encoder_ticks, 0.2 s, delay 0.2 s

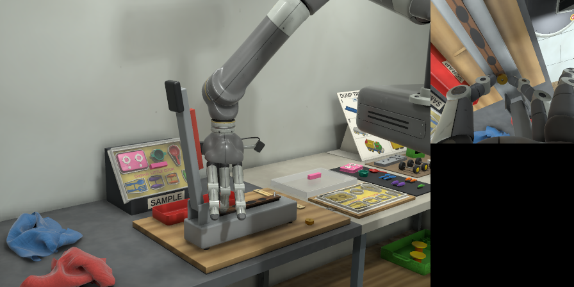R joints -5 65 44 104 124 -49 113, 464 331 115, 0 0 -100, -98 19 0, 23, tips 0 -24 176, 30 122 160, 0 22 178, -30 124 157. Torso joints 951. Camera -691 689 543, 93 -27 -23, -28 -96 1
1993,2790,2543,3233,3460,1488,3330,23,0,-24,176,30,122,160,0,22,178,-30,124,157,951

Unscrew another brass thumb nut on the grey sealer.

2016,2811,2575,3233,3436,1457,3160,4,0,-15,173,30,117,163,0,7,173,-30,117,163,951
